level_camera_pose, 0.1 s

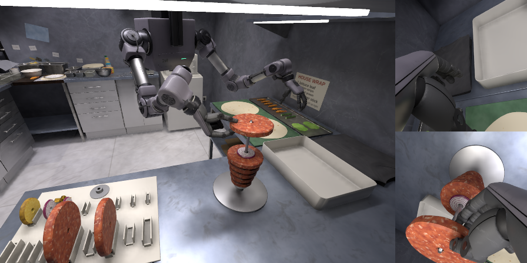R 120 281 534, 100 3 7, -3 100 -3, 14, tips 15 33 124, 22 61 125, 5 61 124, -12 43 55, -28 40 51. L 525 383 970, 0 100 0, -63 0 78, 96, tips 15 12 123, 26 -105 124, 5 -106 125, -16 -106 122, -40 -102 103. Base. Camera 590, 0 50 87, 100 -1 0
R530570383600503507497600497014t500500500i500500500m500500500r500500500l500500500 L631596493500600500437500578096t500500500i500500500m500500500r500500500l500500500 B500500500

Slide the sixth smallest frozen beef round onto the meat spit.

R530580383600504507497600497000t504533485i499483493m500487495r500499500l500499501 L631596492
